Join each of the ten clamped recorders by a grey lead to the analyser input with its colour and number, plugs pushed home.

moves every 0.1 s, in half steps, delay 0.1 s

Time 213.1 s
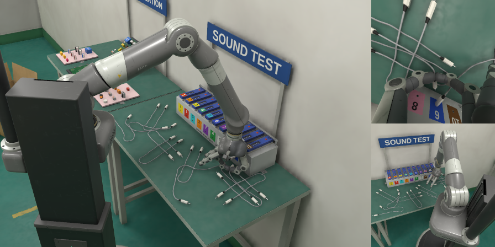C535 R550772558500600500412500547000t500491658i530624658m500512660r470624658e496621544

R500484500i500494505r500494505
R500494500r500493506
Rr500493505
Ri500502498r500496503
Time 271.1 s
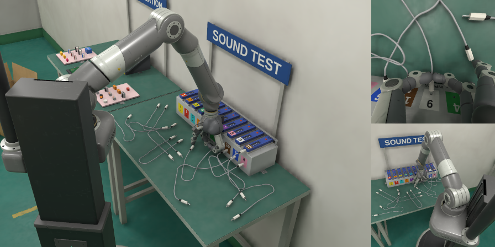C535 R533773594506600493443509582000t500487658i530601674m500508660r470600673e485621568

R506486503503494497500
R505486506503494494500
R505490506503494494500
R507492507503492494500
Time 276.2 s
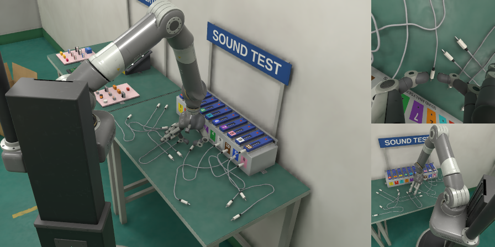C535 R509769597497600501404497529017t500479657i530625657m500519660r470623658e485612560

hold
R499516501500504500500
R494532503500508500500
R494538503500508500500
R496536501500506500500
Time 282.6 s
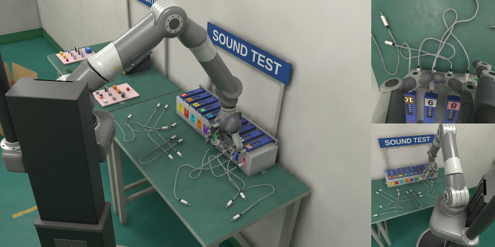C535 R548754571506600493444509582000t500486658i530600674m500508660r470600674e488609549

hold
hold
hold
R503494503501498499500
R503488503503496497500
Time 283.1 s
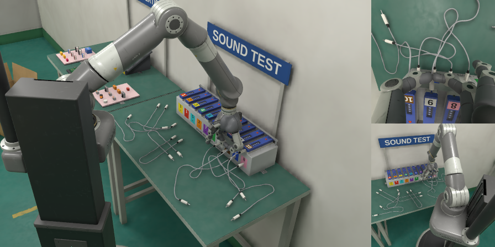C535 R548754571506600493443509582000t500486658i530600674m500508660r470600674e487608549

R503488503504494496500
R504488504503492494500
R507490507503492494500
R508494509504492496500
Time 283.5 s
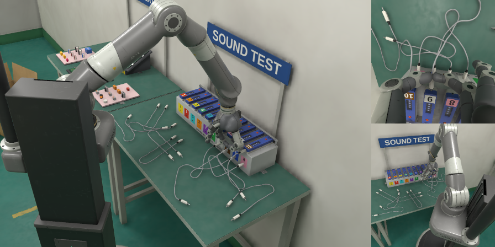C535 R548752571509599495440509579000t500486658i530600674m500508660r470600674e486606547

R510496507
R512496510501496499500
R514496515
R516494518
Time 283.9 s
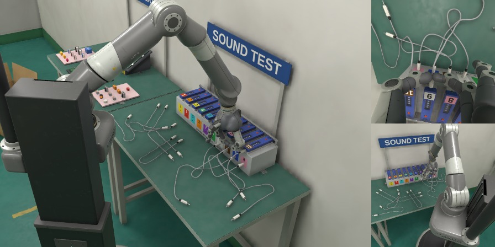C535 R549752571510599497437509577000t500486658i530600674m500508660r470600674e487606546

hold
R514498512
hold
hold
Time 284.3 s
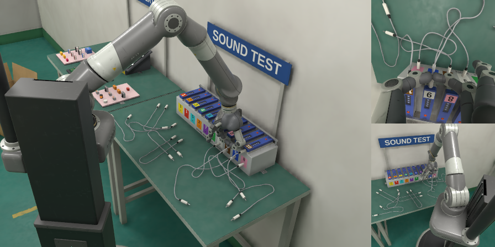C535 R550752572510599497437509578000t500486658i530600674m500508660r470600674e487607546

R504496504
R497496500
R496496498
R496498498
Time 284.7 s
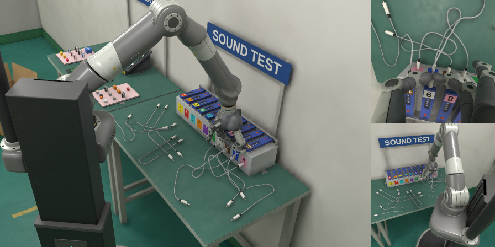C535 R549752572511599497437509577000t500486659i530600674m500508660r470600674e486606546

Ri500501500m500496498r500501500
hold
Rm500495498
Ri500499500
Rt500503498m500497498
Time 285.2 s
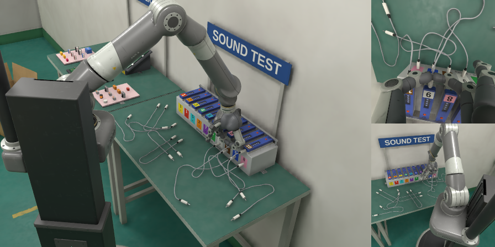C535 R549752572511599497437509577000t500486659i530601674m500508660r470601673e486606546

Rt500501499i500500499m500499499
Rt500499500i500501500m500501500
Rt500497500m500503500
Rt500496500m500504500
Rt500492500i500506496m500509500r500507496
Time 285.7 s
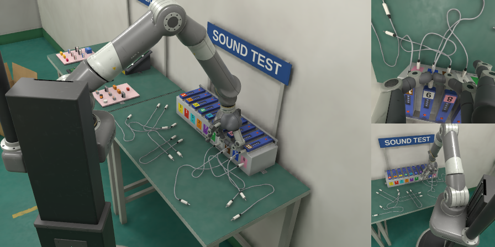C535 R549752572511599497437509577001t500484659i530601673m500509660r470601674e486605546

Rt500495499i500515491m500509500r500515491
Ri500516489r500516489
Ri500515489r500514490
Ri500507494m500501500r500510492
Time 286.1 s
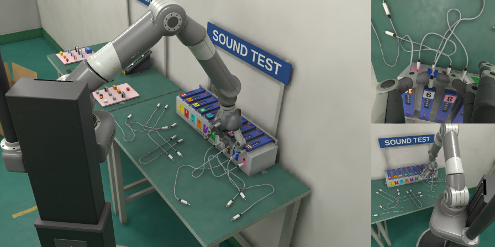C535 R549752572511599497437509577016t500479658i530616664m500518660r470615665e486605546

Ri500510491r500508494
hold
Ri500509492r500502498
R500498500i500505496
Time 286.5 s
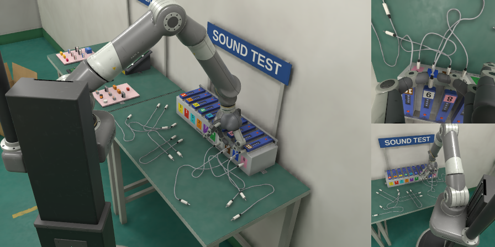C535 R549752572511599497437509577017t500479658i530620661m500519660r470623658e486605546

R497494500i500505496r500502498
R489480494r500504496
R479464484500504500500i500501499
R476456465500520503500i500501499
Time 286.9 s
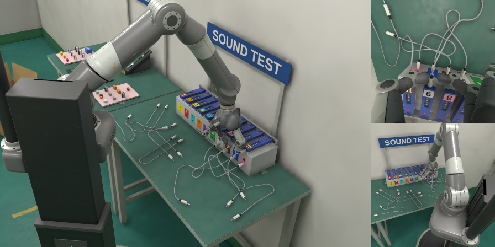C535 R547748571511599497437509577017t500479658i530624658m500519660r470622660e484601545

R479456448501542504500
R499468441504566504500
R519480438504586504500
R529492437505594506500
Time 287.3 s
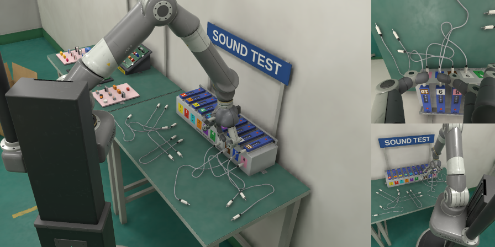C535 R545740560507600496472506596017t500479658i530623658m500519660r470622659e480596541

R530498439507594504500
R531504436506594503500
R531506436507592502500e516518499
R529514437507592499500e517520498
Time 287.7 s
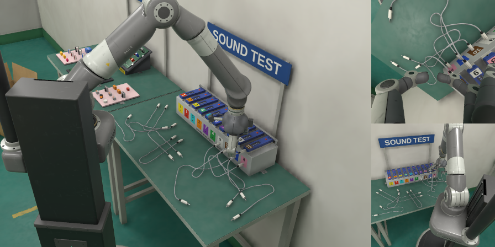C535 R551740546502600498544501590017t500479658i530623658m500519660r470622659e483599540

R526526440506590497500
R523560451504572499500
R517592465504552499500
R511602476501532499500
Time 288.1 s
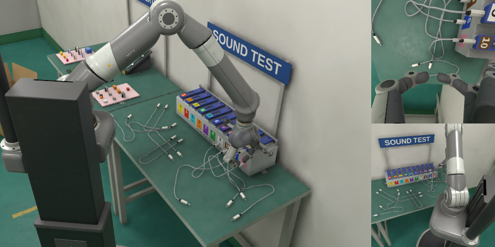C535 R557750534502600501588498548017t500479658i530623658m500519660r470622659e491609539

R505592487500516497500
R500568494500508497500
R499542499
R500520503
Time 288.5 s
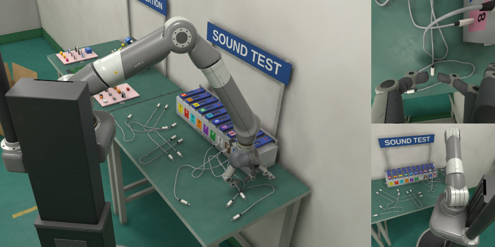C535 R558768531503600501593497536017t500479658i530623658m500519660r470622659e498620538

hold
hold
R500498500
hold
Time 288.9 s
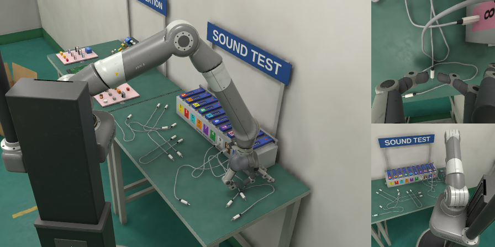C535 R558769531503600501593496536017t500479658i530623658m500519660r470622659e498620538

hold
R503514489500496500500
R508530479500494500500
R511538476500494500500
R508536482
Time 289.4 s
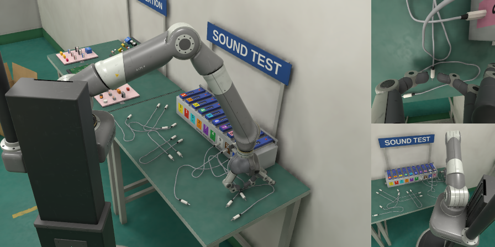C535 R559773528503600501592497539017t500479658i530623658m500519660r470622659e501625535

R505528490501498499500
R500522500
R494512514
R486504526
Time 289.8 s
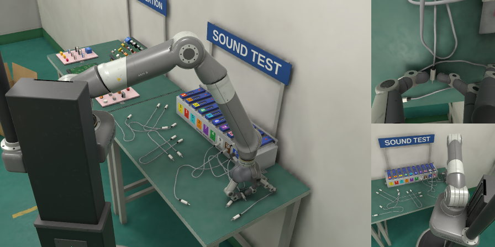C535 R560779527503600502591496541017t500479658i530623658m500519660r470622659e502628534

R486498532
R489500526t500501500
R496502507
R502502493
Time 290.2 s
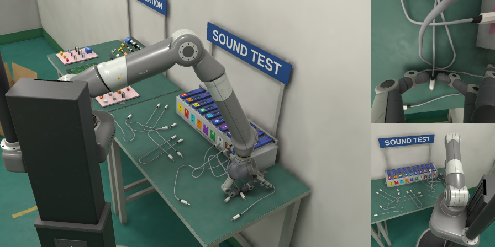C535 R558780532504600502591496541016t500479657i530623658m500519660r470622659e501628537

R503500492
R502500496t500500501
hold
Rt500504501m500496500r500503497
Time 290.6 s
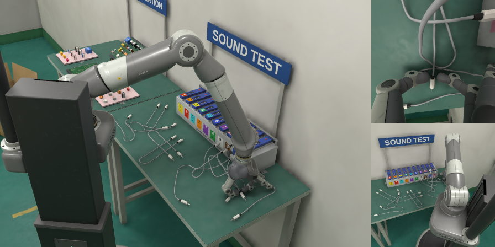C535 R558780531503600502591496541016t500480658i530623658m500519660r470622659e502628537

Rt500505500m500495500
Rm500495500
Rt500504500m500495500
Rt500504500m500495500
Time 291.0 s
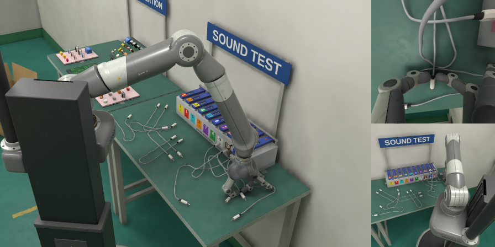C535 R558780531503600502591496541007t500484658i530623658m500514660r470621660e502628537

Rm500495500
Rt500500499i500501499m500499499
Rt500502498i500499500m500495497r500502498
R500500500t500503498i500495504m500494497r500497502
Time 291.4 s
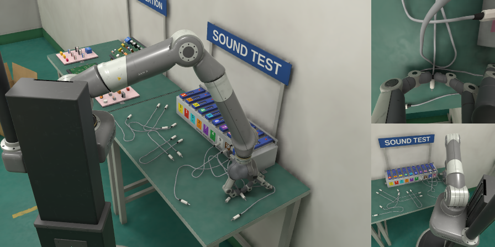C535 R558780531503600502591496541003t500485658i530623659m500512661r470621660e502628536

R500496500i500493506r500495504
R500490500t500502499m500496498r500495504
R500482500m500497498r500500499
R500478500i500501499
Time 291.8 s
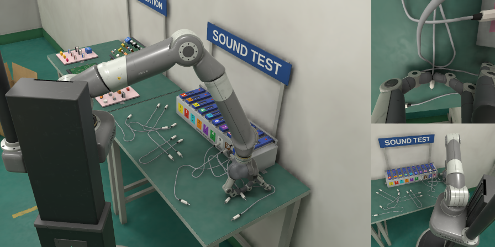C535 R558778531503600502591496541002t500485658i530615665m500510660r470613667e501626537

R500470500r500504497
R500468500
R500470500
R499478501
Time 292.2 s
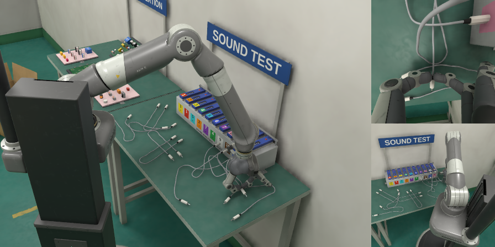C535 R558772531504600502591496541002t500486658i530613667m500510660r470614666e499621537

R499488501
R500496500t500502499r500501499
hold
Ri500503498m500496498
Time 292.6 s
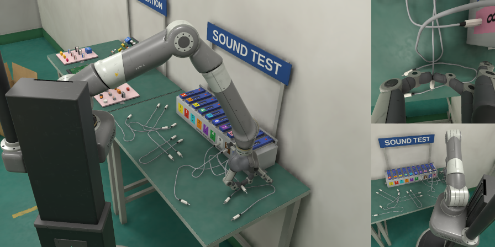C535 R558770531504600502591496541002t500486658i530612667m500510660r470614666e498620537

Rr500501499
R500496500i500502498
R497478503500496500500
R496452507499492501500r500503498
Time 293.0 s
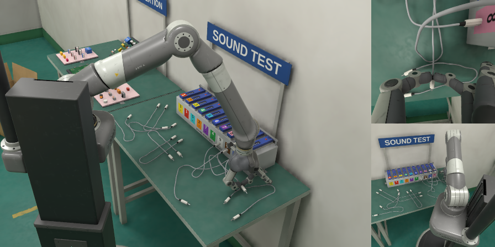C535 R558769531503600502591496541002t500486658i530614666m500510660r470611668e497619537

R493424510499490501500i500496503r500503498
R491406514499486501500t500503499i500493504
R485402522499474501500m500495498r500500499
R479412536497460503500i500495503r500499501
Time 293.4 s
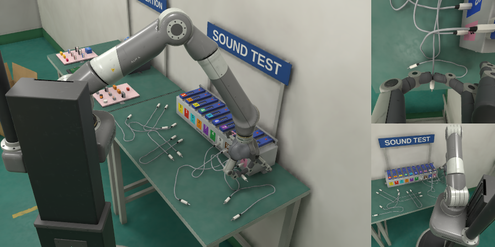C535 R556751534503600501586497550001t500486658i530609669m500510660r470613667e489605538

R468442551496444504500i500494504
R462472562496430504500i500494504m500495497r500495503
R459488568494426505500i500495503r500497502
R458494569494424505500
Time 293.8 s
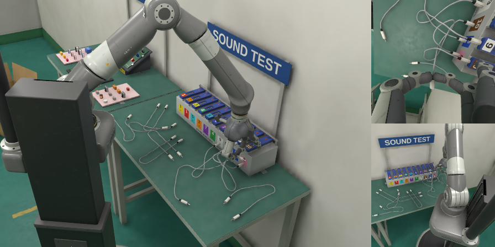C535 R549740546501600499555500583001t500486658i530603673m500510660r470610669e482598541

R456496571494424503500r500497502
R459498568494426500500
R458504569494426500500
R457514568494426500500
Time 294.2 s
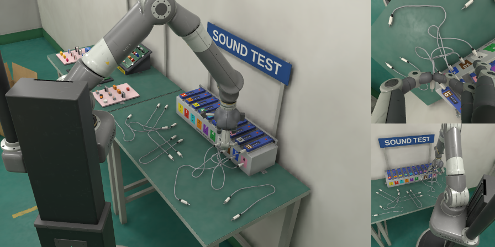C535 R540740561501600495500505600001t500486658i530601674m500510660r470607671e478595545

R461530564494430500500
R467544558496438498500
R488550549499456499500
R511546539500476500500
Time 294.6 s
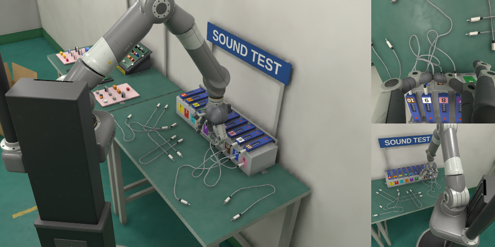C535 R533747575505600493451509587001t500486658i530601674m500510660r470606671e479600552

R523530528500490500500
R523514519
R514502509501500499500
hold
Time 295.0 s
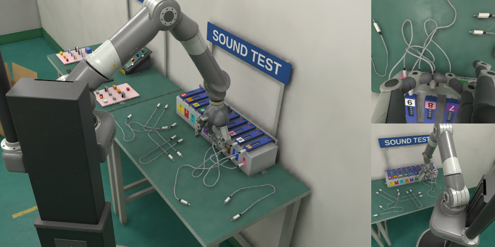C535 R537753580505600493445509583000t500486658i530601674m500510660r470606671e482605555

hold
R500500500
hold
hold
R504496504
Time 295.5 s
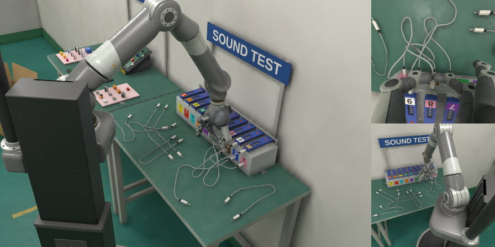C535 R537753580506600493445509583000t500486658i530601674m500510660r470606671e482605555

R508494506
R508496506
R507500504
R506502503
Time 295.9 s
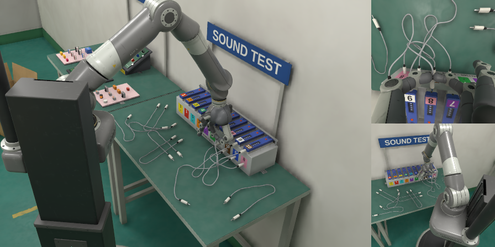C535 R539752582506600493445509583000t500486658i530601674m500510660r470606671e482606555

R506504503
R506502503500498500500
R506502503500496500500
hold
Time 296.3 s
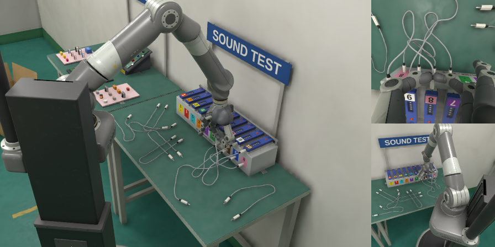C535 R540753582506600493444509582000t500486658i530601674m500510660r470606671e483607555

R501500501
hold
hold
R503498503503494497500
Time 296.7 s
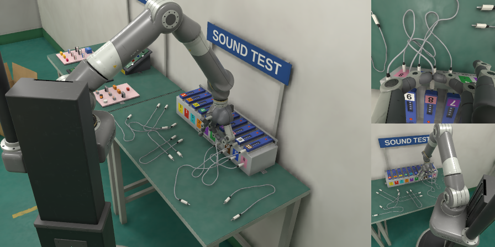C535 R540753582506600493443509582000t500486658i530601674m500510660r470606671e483607555

R503494503504490493500
R503492503504490493500
R504490504504492496500
R503492503
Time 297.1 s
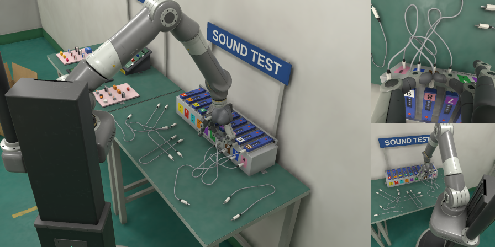C535 R541752582510599497438509578001t500486658i530601674m500510660r470606671e482605553

R503494503500498500500
R503500503
R504504504
R508504506
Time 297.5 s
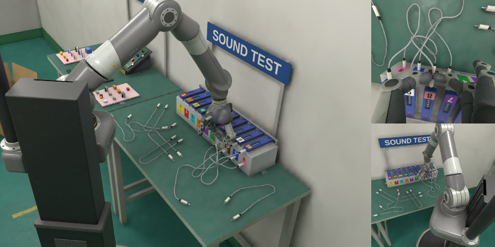C535 R541752582510599497438509578001t500486658i530601674m500510660r470606671e483605553

R512500510500498500500
R512498513
R514496515
R515496513
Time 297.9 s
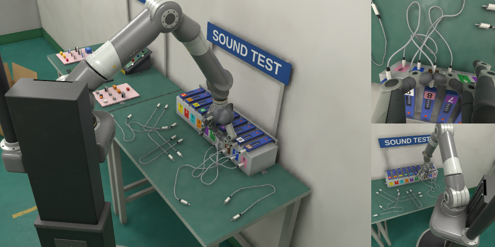C535 R542752583509600497438509578001t500486658i530601674m500510660r470606671e483606553

hold
hold
R514498512
R514498512500498497500
hold
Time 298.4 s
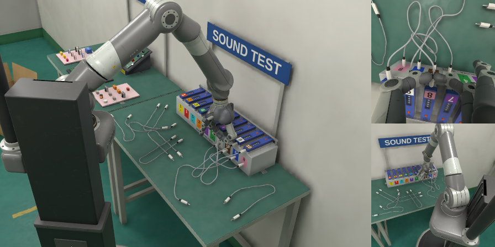C535 R542752583510599497438509578001t500486658i530601674m500510660r470606671e483606553

hold
hold
hold
R503496503
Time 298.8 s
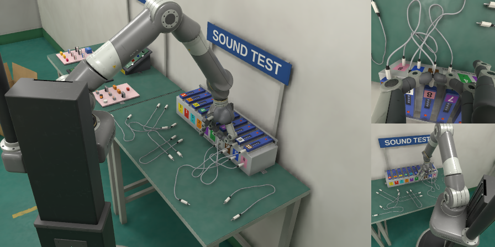C535 R543752584510599497437509577002t500486658i530601674m500511660r470606671e483606554

R496496498
R494496497
hold
R496498498
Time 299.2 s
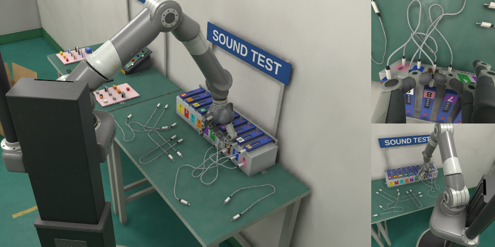C535 R542752583511599497437509577002t500486658i530601674m500511661r470606671e483605553

hold
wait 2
Ri500502499m500495497r500502499
Rt500499498i500511493m500500498r500509494
Rt500495499i500520486m500506499r500511492
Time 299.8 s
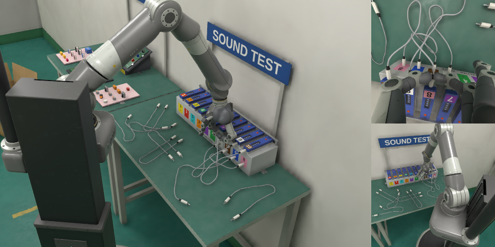C535 R542752583511599497437509577002t500485658i530604672m500511660r470609670e483605553

Rt500494500i500520486m500508500r500510493
Rt500494500i500515489m500508501r500508493
Rt500497500r500509492
hold
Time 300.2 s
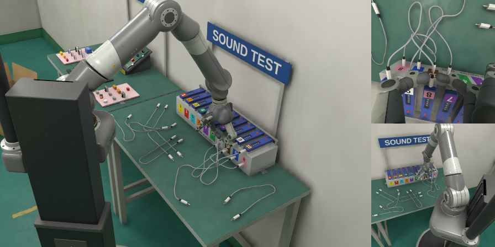C535 R542752583511599497437509577016t500480658i530624658m500518660r470619661e482605553

hold
Ri500502498
hold
R499502499500502500500
R499504499500504503500
